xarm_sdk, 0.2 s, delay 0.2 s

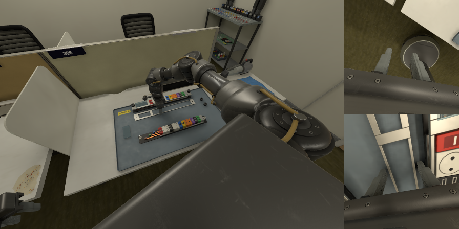R 609 -291 22, 0 0 -100, 96 -28 0, 67. L 360 350 207, 0 0 -100, 0 -100 0, 42. Base. Head -36 53. Camera 111 -44 687, 49 -36 -80, -59 -81 0
right.set_servo_cartesian([609.4, -290.7, 21.7, -179.8, 0.1, 73.8])
right.set_gripper_position(514)
left.set_servo_cartesian([360.1, 349.8, 206.9, 179.9, 0.0, 0.1])
left.set_gripper_position(323)
base.move(0.0, 0.0, 0.0)
head.move(-36.1, 52.8)

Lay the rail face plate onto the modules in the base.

right.set_servo_cartesian([609.5, -290.4, 16.5, -180.0, -0.2, 73.8])
left.set_servo_cartesian([359.6, 349.9, 207.0, 179.9, 0.0, 0.1])
